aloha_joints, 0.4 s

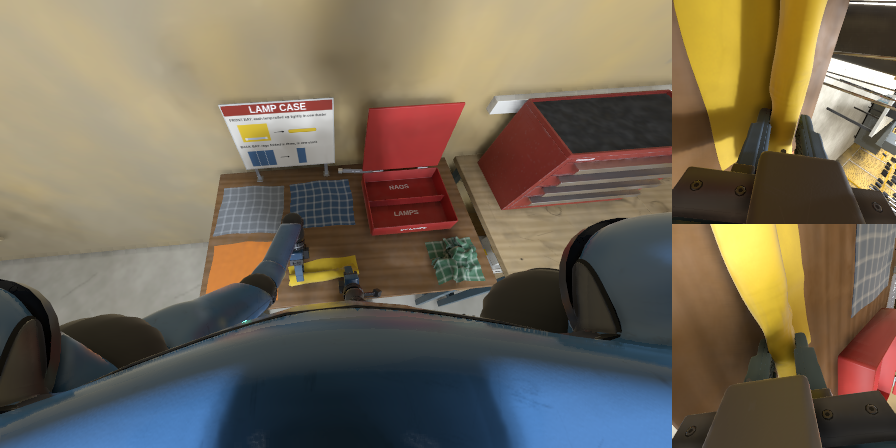R joints -58 -25 95 -49 -53 -8, 324 -80 30, 71 0 -71, 71 0 71, 24. L joints -14 17 52 11 -112 -76, 330 112 30, -70 -1 -71, -71 0 70, 29. Torso joints 834. Base. Head -6 63. Camera 93 -6 920, 45 -5 -89, -10 -99 0
[-0.246, 0.288, 0.901, 0.193, -1.948, -1.321, 0.31, -1.010, -0.444, 1.654, -0.849, -0.930, -0.131, 0.26, 0.834, 0.000, 0.000, 0.000, -0.102, 1.098]

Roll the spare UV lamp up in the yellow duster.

[-0.252, 0.217, 1.099, 0.178, -1.974, -1.301, 0.62, -0.984, -0.446, 1.671, -0.799, -0.925, -0.187, 0.21, 0.834, 0.000, 0.000, 0.000, -0.102, 1.098]
